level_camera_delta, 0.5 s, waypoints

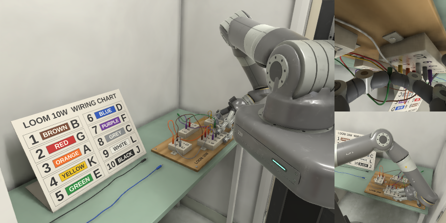R 238 498 1030, -77 64 -10, 16 4 -99, 1, tips 0 -14 159, 30 94 176, 0 10 161, -30 94 177. Base. Camera 562, 0 38 92, 100 -1 0

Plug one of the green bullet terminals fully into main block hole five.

R499503499500500500499t500523483i500505498m500465471r500504498 B500500500
